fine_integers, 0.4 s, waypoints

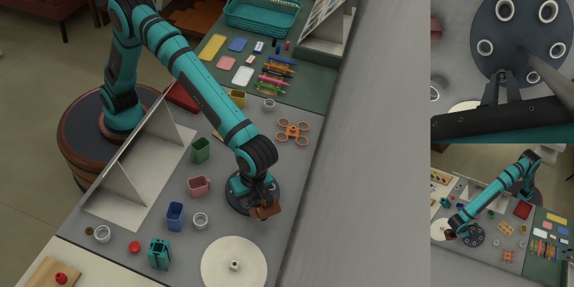R 849 -209 39, 0 0 -100, 52 85 0, 14. Base. Camera 1049 -690 932, -35 52 -78, 81 58 3
84949,-20939,3913,-8560,-30221,19,1438,0,0,0

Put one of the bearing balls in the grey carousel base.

84949,-20935,3954,-8560,-30228,20,2438,4,28,1
